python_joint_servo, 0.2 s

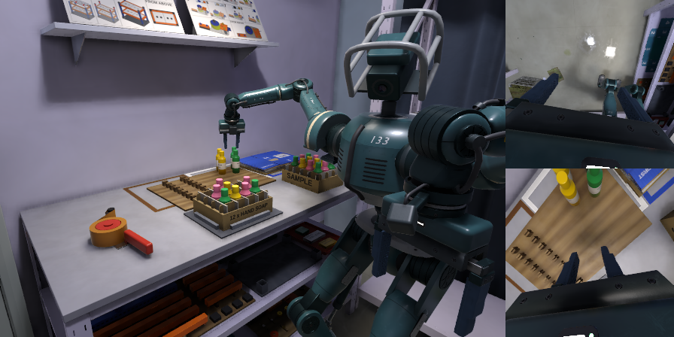R joints 34 124 -47 98 -80 80 -89, 228 -659 197, -9 -28 -96, -96 27 1, 42. L joints -24 122 29 95 119 -88 19, 426 406 239, 0 0 -100, 0 -100 0, 110. Torso joints 324. Base. Camera 774 610 512, -44 -85 -29, -89 46 0
right.servo_j([0.596, 2.172, -0.826, 1.704, -1.399, 1.394, -1.559])
right.gripper.move(0.042)
left.servo_j([-0.424, 2.125, 0.498, 1.661, 2.070, -1.535, 0.334])
left.gripper.move(0.110)
torso.move(0.324)
base.move(0.000, 0.000, 0.000)

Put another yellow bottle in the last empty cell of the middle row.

right.servo_j([0.575, 2.106, -0.854, 1.497, -1.418, 1.372, -1.715])
